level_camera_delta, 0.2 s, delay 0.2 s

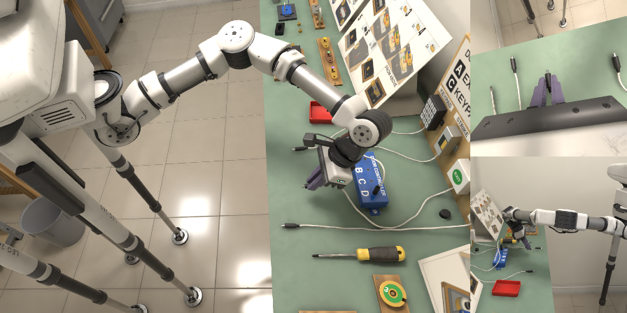R 109 672 401, -44 90 1, 2 0 100, 10. Base. Camera 737, -11 79 60, 99 14 0

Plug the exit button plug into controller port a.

R546477537500500463490
